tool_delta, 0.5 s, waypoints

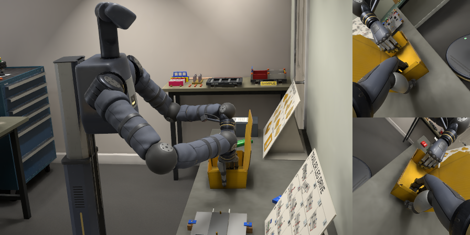R 144 707 1551, 1 100 0, 11 0 99, 30, tips 16 26 124, 21 69 124, 4 73 125, -12 69 122, -28 71 109. L 163 713 1751, 0 100 0, 15 0 99, 10, tips 15 -39 122, 20 -64 125, 4 -64 125, -13 -63 121, -28 -61 109. Base. Camera 736, -2 28 96, 100 6 0

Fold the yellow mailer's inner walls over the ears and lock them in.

R501492505501500500494t500504499i500498500m500499500r500499500l500500500 L499500500500500500490t502475488i500521491m501508496r500502499l500500500 B500500500
